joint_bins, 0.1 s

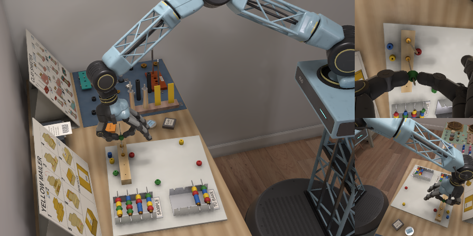R joints 19 63 34 71 -34 66 -163, 847 -12 127, -16 -1 -99, -99 -3 16, 13, tips 0 -21 157, 30 95 176, 0 15 160, -30 95 176. Torso joints 585. Camera 841 1237 1228, -12 -76 -63, -99 16 0

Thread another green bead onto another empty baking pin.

127 132 127 127 127 125 128 0 128 128 128 128 128 128 128 128 128 128 128 128 128
